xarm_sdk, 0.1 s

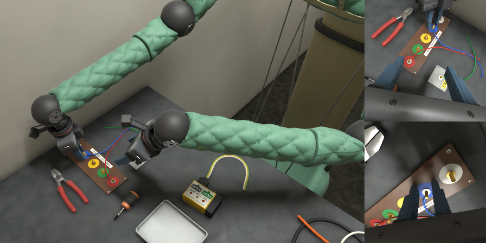R 964 -238 801, -15 7 -99, -31 -95 -2, 22. L 871 -67 917, 37 -58 -72, -85 -52 -2, 70. Camera 1057 433 1585, -42 -54 -73, -79 61 0
right.set_servo_cartesian([963.6, -237.6, 800.6, -178.9, 9.2, -17.9])
right.set_gripper_position(173)
left.set_servo_cartesian([870.6, -67.1, 917.4, -178.8, -43.7, -59.5])
left.set_gripper_position(540)

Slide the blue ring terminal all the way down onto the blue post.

right.set_servo_cartesian([963.9, -236.8, 806.3, -178.9, 9.2, -17.9])
